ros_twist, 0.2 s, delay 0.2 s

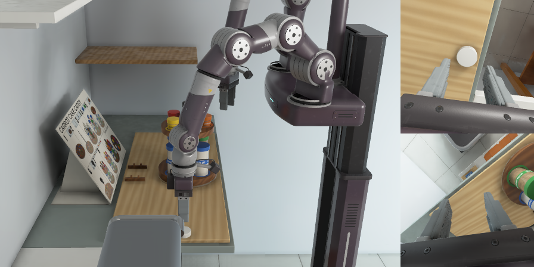R 273 -177 222, 1 1 -100, 49 87 1, 54. L 437 375 87, 0 0 -100, 2 100 0, 56. Base. Camera 436 1548 798, -3 -93 -37, -100 3 1

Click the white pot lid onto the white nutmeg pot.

right_twist: {linear: {x: 0.000, y: 0.000, z: 0.000}, angular: {x: 0.00, y: 0.00, z: 0.00}}
right_gripper: {position: 0.054}
left_twist: {linear: {x: 0.003, y: -0.003, z: -0.132}, angular: {x: 0.01, y: -0.03, z: 0.00}}
left_gripper: {position: 0.056}
cmd_vel: {linear: {x: 0.000, y: 0.000}, angular: {z: 0.00}}
